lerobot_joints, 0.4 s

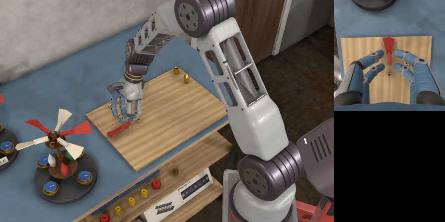R joints 43 35 108 31 40 -23, 739 -302 884, 24 24 -94, 71 -70 0, 22, tips 19 -19 147, 18 19 147, -18 19 146, -18 -19 146. Torso joints 390. Camera 484 620 1906, 8 -68 -73, -99 -12 0
{"j1.pos": 42.8, "j2.pos": 34.5, "j3.pos": 108.5, "j4.pos": 31.2, "j5.pos": 40.4, "j6.pos": -22.7, "grip.pos": 17, "thumb_x.pos": 18.7, "thumb_y.pos": -19.0, "thumb_z.pos": 146.8, "index_x.pos": 18.4, "index_y.pos": 18.9, "index_z.pos": 146.8, "middle_x.pos": -18.4, "middle_y.pos": 19.0, "middle_z.pos": 146.5, "ring_x.pos": -18.4, "ring_y.pos": -19.5, "ring_z.pos": 146.4, "t1.pos": 390.2}

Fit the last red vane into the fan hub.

{"j1.pos": 42.6, "j2.pos": 38.1, "j3.pos": 108.9, "j4.pos": 33.1, "j5.pos": 37.0, "j6.pos": -25.3, "grip.pos": 18, "thumb_x.pos": 18.7, "thumb_y.pos": -19.9, "thumb_z.pos": 146.8, "index_x.pos": 18.4, "index_y.pos": 18.8, "index_z.pos": 146.9, "middle_x.pos": -18.4, "middle_y.pos": 18.6, "middle_z.pos": 146.5, "ring_x.pos": -18.4, "ring_y.pos": -19.9, "ring_z.pos": 146.4, "t1.pos": 390.2}
